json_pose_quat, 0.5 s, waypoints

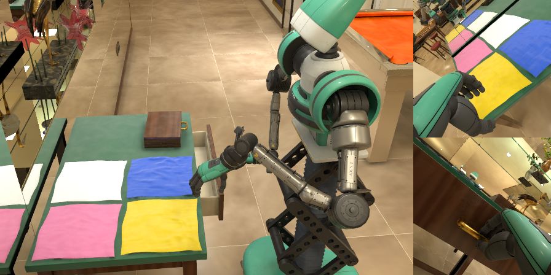R 311 -254 690, 75 0 -67, 67 1 75, 0, tips 15 44 122, 19 55 125, 4 53 124, -12 59 121, -28 60 109. L 421 208 961, -1 -8 -100, -99 15 0, 56, tips 15 -11 125, 21 -82 125, 4 -82 125, -12 -83 121, -28 -85 109. Base. Camera 530 1249 1806, -8 -84 -53, -100 9 0
{"right": {"position": [0.311, -0.254, 0.690], "rotation": [0.292, 0.642, 0.648, 0.287], "gripper": 0.000, "thumb": [0.015, 0.044, 0.122], "index": [0.019, 0.055, 0.125], "middle": [0.004, 0.053, 0.124], "ring": [-0.012, 0.059, 0.121], "little": [-0.028, 0.060, 0.109]}, "left": {"position": [0.421, 0.208, 0.961], "rotation": [0.029, 0.650, -0.759, 0.027], "gripper": 0.056, "thumb": [0.015, -0.011, 0.125], "index": [0.021, -0.082, 0.125], "middle": [0.004, -0.082, 0.125], "ring": [-0.012, -0.083, 0.121], "little": [-0.028, -0.085, 0.109]}, "base": [0.000, 0.000, 0.000]}

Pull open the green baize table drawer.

{"right": {"position": [0.232, -0.255, 0.693], "rotation": [0.253, 0.659, 0.661, 0.254], "thumb": [0.019, 0.071, 0.108], "index": [0.020, 0.038, 0.117], "middle": [0.005, 0.046, 0.121], "ring": [-0.012, 0.055, 0.119], "little": [-0.027, 0.057, 0.108]}, "left": {"position": [0.419, 0.208, 0.962], "thumb": [0.015, -0.012, 0.125]}}
